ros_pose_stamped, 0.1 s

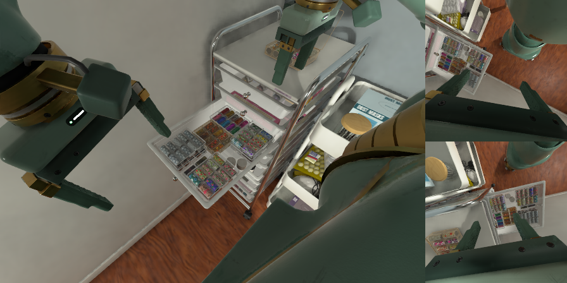R 333 -421 995, 2 0 -100, 1 100 0, 72. L 350 -67 1005, -15 -22 -96, -23 96 -19, 110. Camera 180 -51 1231, 44 -41 -80, -69 -72 0
right_pose: {position: {x: 0.3328, y: -0.4208, z: 0.9948}, orientation: {x: 0.004, y: 1.000, z: 0.002, w: 0.008}}
right_gripper: {position: 0.0720}
left_pose: {position: {x: 0.3503, y: -0.0672, z: 1.0047}, orientation: {x: 0.106, y: -0.985, z: 0.104, w: 0.089}}
left_gripper: {position: 0.1100}

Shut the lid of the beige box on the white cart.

right_pose: {position: {x: 0.3463, y: -0.4711, z: 1.0190}, orientation: {x: 0.009, y: 1.000, z: -0.002, w: 0.028}}
left_pose: {position: {x: 0.3526, y: -0.0796, z: 0.9996}, orientation: {x: 0.168, y: -0.961, z: 0.170, w: 0.141}}
